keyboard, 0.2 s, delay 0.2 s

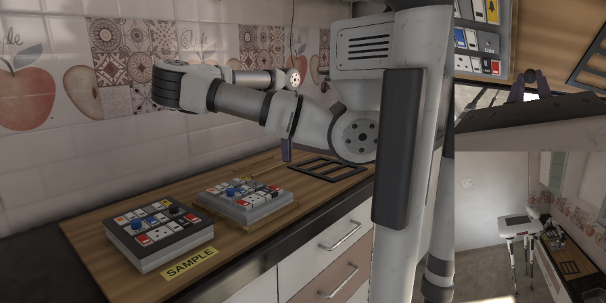R 164 266 859, 0 100 0, 44 0 90, 23. Base. Camera 1219, -2 27 96, 100 7 0

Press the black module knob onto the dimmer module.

> a36 f15 s14 q3 x13
